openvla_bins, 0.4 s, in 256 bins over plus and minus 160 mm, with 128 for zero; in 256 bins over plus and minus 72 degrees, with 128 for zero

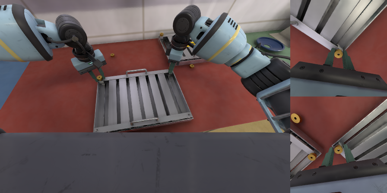R 137 -148 503, 0 49 87, -33 82 -46, 32. L -224 -93 475, 0 50 87, -82 49 -29, 25. Base. Head 0 60. Camera 419, 0 -50 -87

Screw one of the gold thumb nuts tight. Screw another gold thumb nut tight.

128 128 128 128 128 128 73 128 128 128 128 171 201 37 128 128 128 128 128
